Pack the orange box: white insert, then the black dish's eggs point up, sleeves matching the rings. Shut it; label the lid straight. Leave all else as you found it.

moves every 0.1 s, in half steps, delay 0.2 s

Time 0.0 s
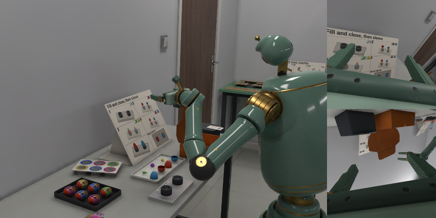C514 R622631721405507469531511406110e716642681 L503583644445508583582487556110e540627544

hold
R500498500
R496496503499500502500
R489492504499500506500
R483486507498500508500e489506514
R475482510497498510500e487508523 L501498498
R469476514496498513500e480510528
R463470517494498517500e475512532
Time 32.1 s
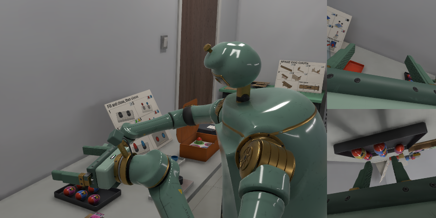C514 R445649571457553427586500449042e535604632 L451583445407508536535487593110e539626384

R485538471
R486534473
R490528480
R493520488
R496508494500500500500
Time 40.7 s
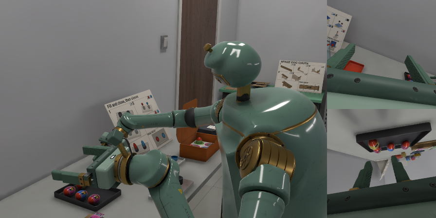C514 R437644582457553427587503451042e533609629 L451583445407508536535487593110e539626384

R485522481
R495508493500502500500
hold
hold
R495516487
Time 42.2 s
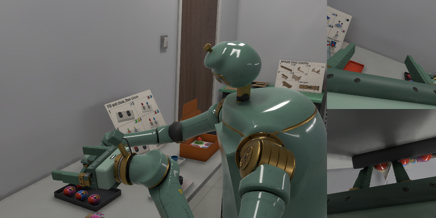C514 R428660570459553426587499451032e522618616 L451583445407508536535487593110e539626384

hold
Re504512495
Re507526486
R500498500e508534479
R499498502501502503500e507534477
Re506532474
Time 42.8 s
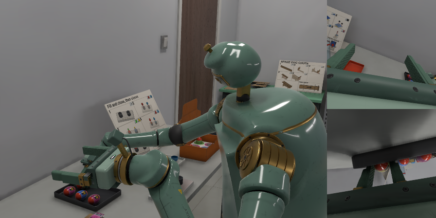C514 R428660570459553426587499451032e522623614 L451583445407508536535487593110e539626384

R500498500e501532470
R503488504e502524479
R505464512e505504503
R516436521
R531410533501498503500
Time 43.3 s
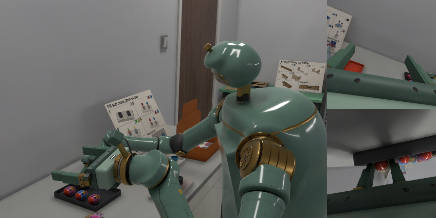C514 R429657571458553426587500451032e524629609 L451584445407508536535487593110e539626384

R547402541502496505500
R569410549506494510500
R587422554509492513500
R597434556514490516500e590460566
R601448558518488518500e596456558
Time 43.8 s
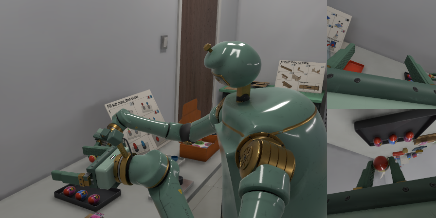C514 R443633583456554428588509453032e538619626 L451583445407508536535487593110e539626384

R603462559523486520500e602458547
R604472560528484520500e602470532
R602484556532482520500e592496512
R601492558536482522500
R605500562542480523500
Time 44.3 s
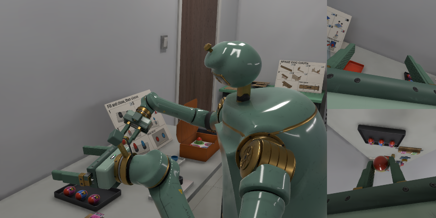C514 R471623599453562437588536470032e565612636 L451583445407508536535487593110e539626384

R610506567549476522500
R613512570557474521500
R609514573557472519500
R607514577561470516500e568528460
R609512582566468514500e562530455
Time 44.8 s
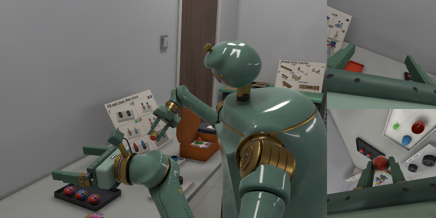C514 R501624616449576459579560511032e588622628 L451583445407508536535487593110e539626384

R604510584566468510500e556528454
R604510588567466508500
R601510594567468504500e543522452
R598510596566470501500e535520455
R595512597563472498500e524526456
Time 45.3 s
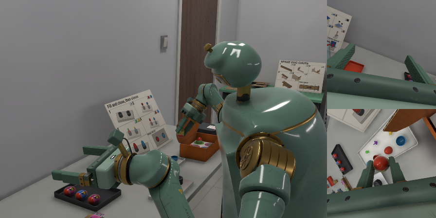C514 R529627640447584494561543566032e602630614 L451583445407508536535487593110e539626384

R591522596559476498500e503540453
R576548581551482496500e472562444
R552572557538486494500e448572437
R526574528522492495500e447558445
R510560507e454542458
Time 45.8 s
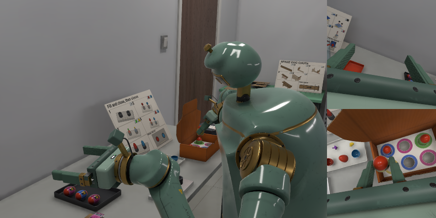C514 R550637661446581524545503589032e599643600 L451583445407508536535487593110e539626384

R501536498
R498514499
hold
hold
R500516500
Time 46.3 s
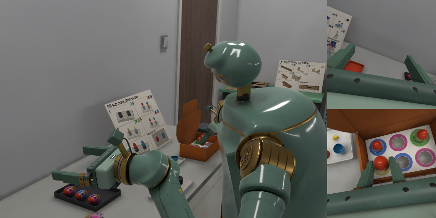C514 R551645662446580526544500590032e593649595 L451583445407508536535487593110e539626384

R500532500
R500534500
R502530501
R503524499e473514487
R500518500
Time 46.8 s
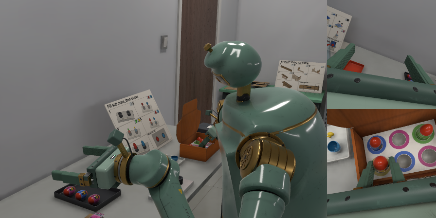C514 R551652662446580526544500590032e588652591 L451583445407508536535487593110e539626384

R500510500
R500504500500500500510
R502502501
hold
hold
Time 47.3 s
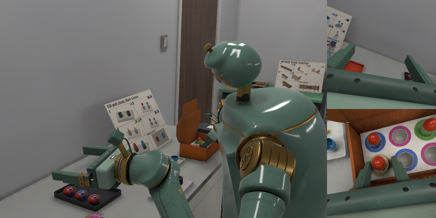C514 R551655662446580526544500590042e584654590 L451583445407508536535487593110e539626384

R503494499
R509470495
R516442490497502501500
R513416477488504505500e596446536
R497408461474506512500e606428543
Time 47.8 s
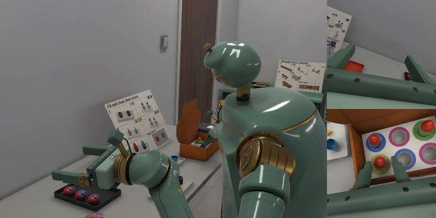C514 R553648661447580526544500590042e592650592 L451583445407508536535487593110e539626384

R454436435456508517500e580434537
R413472418441512520500e538458527
R392498412433516519500e506482521
R388512410428518516500e485500517
R393516410425520512500e473510514
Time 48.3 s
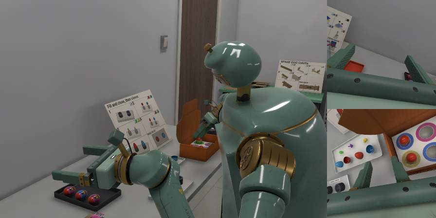C514 R538635644437578499551542575042e608637600 L451583445407508536535487593110e539626384

R394514406425520508500e469516509
R402506399425518503500e467514508
R410500392426516497500e467516504
R420494385427514491500e467516504
R430488379429512486500e467516504
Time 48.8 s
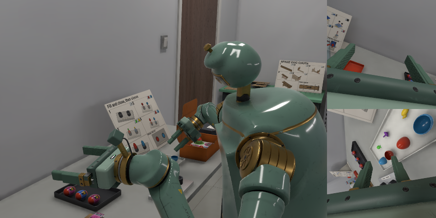C514 R510638618431562463559578520042e601640604 L451583445407508536535487593110e539626384

R430488379433512478500e461514508
R426490382437510474500e446514514
R422494391445508471500e430512520
R415500396450506467500e414512521
R411504403458506462500e399506520
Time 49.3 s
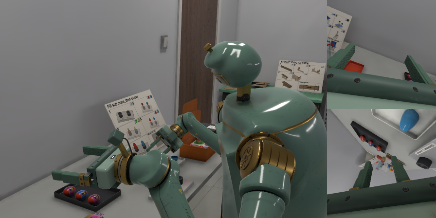C514 R490637587437546438574560470042e587644607 L451583445407508536535487593110e539626384

R407508408466506461500e388502515
R405512412473506460500e380500504
R404516413480506459500e376498491
R407522417487508463500e378496476
R415528423494508466500e391496463
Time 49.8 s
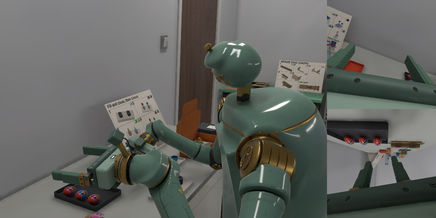C514 R464641562451547426587516453042e556644610 L451583445407508536535487593110e539626384

R439534439498506477500
R465534458
R484522479501502498500
hold
hold
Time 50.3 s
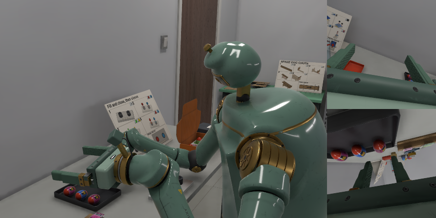C514 R450649548457553427586499449042e540645602 L451583445407508536535487593110e539626384

hold
R494518486500498500500
R486536473500496500500
R484542470
R486536473502498501500
R490530480
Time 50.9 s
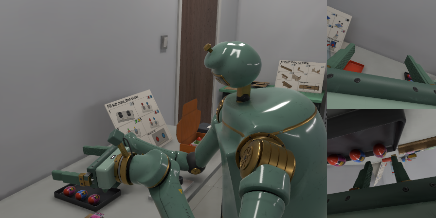C514 R448654544459553426587499451042e538647597 L451583445407508536535487593110e539626384

R494520486
R497510492
R499502497500500500487
R501502498
hold
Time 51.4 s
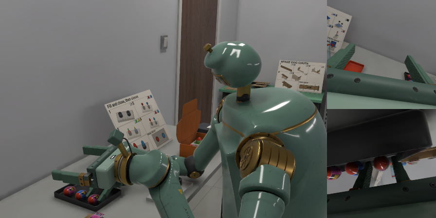C514 R445660540459553426588500452042e537648594 L451583445407508536535487593110e539626384

hold
R502494501
R505472507e502498505
R511446519
R529428541501500503500
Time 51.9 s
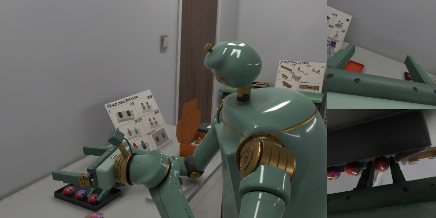C514 R446658541459553426588500452032e537648594 L451584445407508536535487593110e539626384

R545424562502498505500
R563442582505494507500
R574466594508494511500e573476573
R580486601512492512500e588480561
R580496601515492514500e593476552
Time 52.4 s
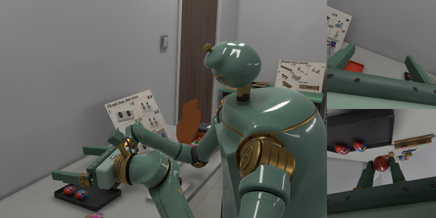C514 R459642559457554428588508453032e548641612 L451583445407508536535487593110e539626384

R581500604521490517500e597474543
R582504602525490517500e594476530
R583504603531488519500e593478519
R582504600534486521500e587484504
R585502599539484521500e582486496
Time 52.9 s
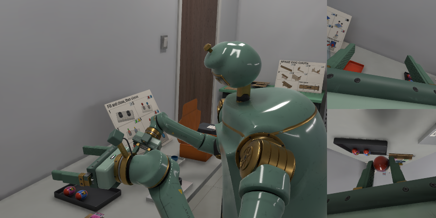C514 R481642586453561436588531464032e574636621 L451583445407508536535487593110e539626384

R589502601543482521500e577488488
R590500599548480521500e571490481
R593496597552478521500e567492477
R599494595556474518500e562494472
R598492592557474515500e554496471
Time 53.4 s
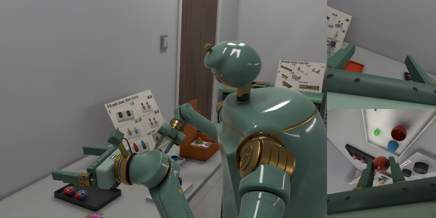C514 R505641613448573455582557498032e595634616 L451583445407508536535487593110e539626384

R599488595560472514500e546498469
R597486594561472512500e537502469
R591484600563470508500e522504477
R583480607564470505500e502508487
R567478617562472501500e487506505
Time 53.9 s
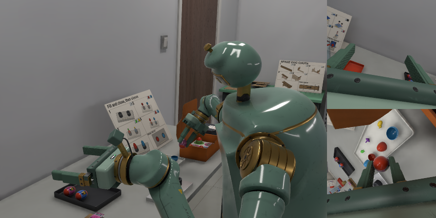C514 R532637638446583485567554551032e606634608 L451583445407508536535487593110e539626384

R553476624558474499500e474502521
R535476633557476497500e462498533
R519484629555480496500e441504534
R512518613549482495500e429526514
R508554584538488494500e418546489
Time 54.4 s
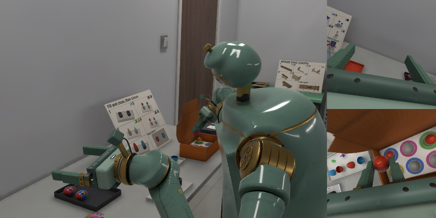C514 R544631671445582515549516586032e597634614 L451583445407508536535487593110e539626384

R506566547522494495500e430546475
R502558514e456534472
R502536501
hold
hold
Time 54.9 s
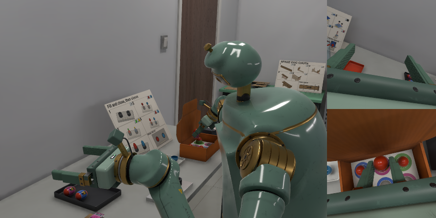C514 R545645682446580526544500590032e583643610 L451583445407508536535487593110e539626384

hold
Re516498499
R500500500e549486499
Re572476499
Re575466501
R500500500501498503500e573462500
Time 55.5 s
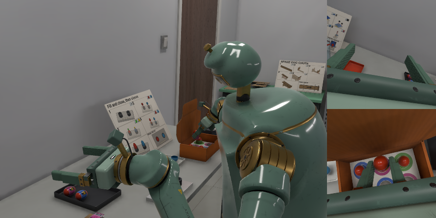C514 R545645682447581526544500590032e592640610 L451583445407508536535487593110e539626384

Re572454502
Re566448506
R499498497e562444506
Re556438507
Re549436508
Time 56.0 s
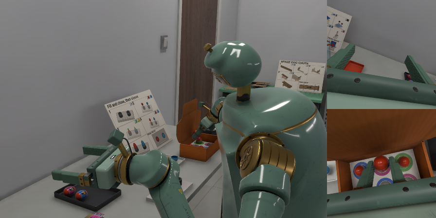C514 R545645682447580526544500590032e610627611 L451583445407508536535487593110e539626384

Re544430510
R501500498e541422511
Re531432509
hold
hold
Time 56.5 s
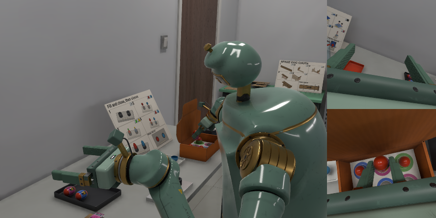C514 R545645682447580527544499590032e622608613 L451583445407508536535487593110e539626384

hold
R501516498e496518494
R500532496500498500500e491540487
R500536496e487540489
R500532496
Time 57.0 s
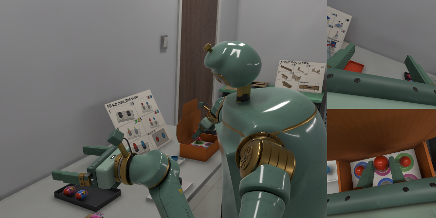C514 R545648682446580527544500590032e621612612 L451583445407508536535487593110e539626384

R501526498
R503520499
hold
R500502500500500500510
hold
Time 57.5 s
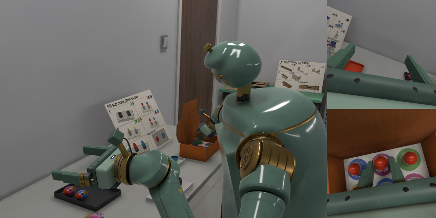C514 R545655681446580526543500590032e620616610 L451583445407508536535487593110e539626384

hold
hold
R503494499
R509470495
R517444488497502501500
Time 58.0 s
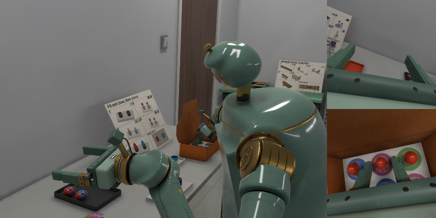C514 R545655681446580526543500590042e620616610 L451583445407508536535487593110e539626384

R517418470488504501500e526458497
R507408450479508503500e513474500
R481434420464512505500e504492500
R460468400457516506500e497504501
R467488431471510504500e487526500
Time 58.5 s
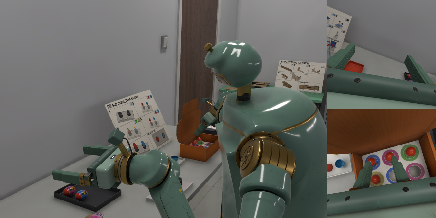C514 R546636670445582517549515586042e625609610 L451583445407508536535487593110e539626384

R486496473488504503500e473548500
Re465558499
Re462554500
Re461550499
R489502481491504500500e470532501
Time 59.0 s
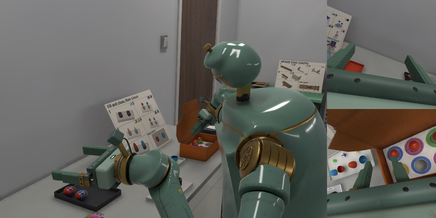C514 R541634661444582509553527581042e618621609 L451583445407508536535487593110e539626384

R463506435469514500500e494504504
R440510395450522502500e505486507
R429512381440524500500e506478514
R426514382436526498500e494480522
R421512384436528495500e482486529
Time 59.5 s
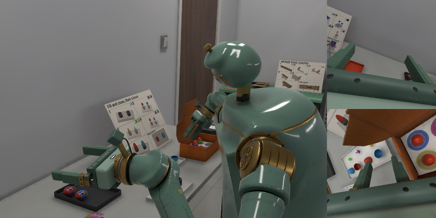C514 R530636642444582491563550560042e615623611 L451583445407508536535487593110e539626384

R418508385435526491500e469490536
R417506391437526487500
R414502394438526485500
R409498398441524485500
R403496402443522481500
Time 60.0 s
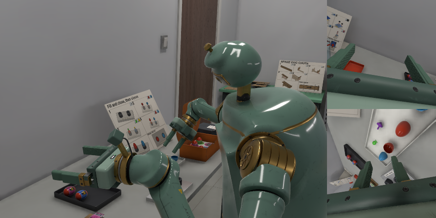C514 R507639612445573460578562507042e605619621 L451583445407508536535487593110e539626384

R402494408448520479500e399480553
R402492412453518477500e394474549
R406492419460514478500
R413496427465512481500
R426500442473510482500e405460521
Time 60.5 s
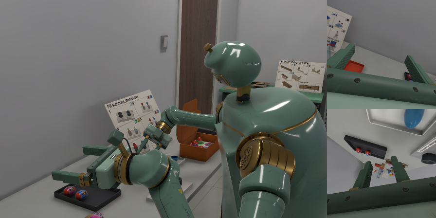C514 R480638588450561438587538468042e578611636 L451583445407508536535487593110e539626384

R435502455480510486500e420484505
R439502461484508488500
R431504455482508487500
R412510439481510484500
R399518429484508483500
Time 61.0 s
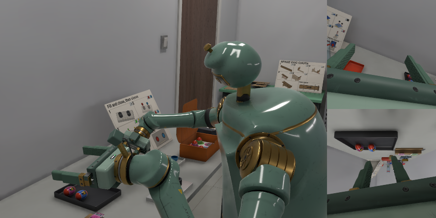C514 R461639574454555430588517455042e555612636 L451583445407508536535487593110e539626384

R398526426486506482500
R418534436491506487500
R448538450
R476532468500504500500
R491518487
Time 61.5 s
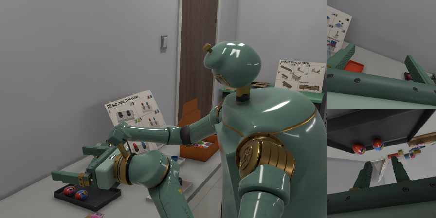C514 R438647557458553426587500450042e530625618 L451583445407508536535487593110e539626384

hold
hold
R500498500500500500500
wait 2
R493516488500498500500
R484532472
